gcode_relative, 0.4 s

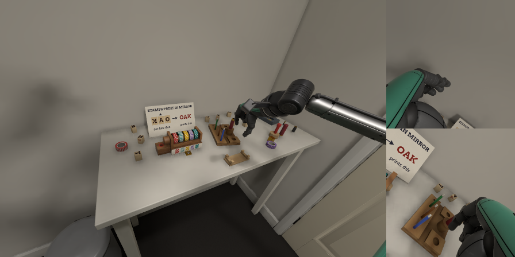R 508 -406 119, 16 -11 -98, 98 -14 17, 30, tips 15 16 124, 15 77 125, 6 44 74, -10 41 66, -21 39 59. L 454 80 413, 54 -78 -31, -80 -60 9, 96, tips 15 12 123, 21 -106 124, 4 -106 125, -13 -107 122, -28 -104 102. Base. Head -25 21. Camera 198 -39 385, 73 -40 -55, -41 -91 11

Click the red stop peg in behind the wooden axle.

T1 G91 G1 X-2.4 Y-108.2 Z1.8 A3.0 B3.7 C-2.7 S29.8
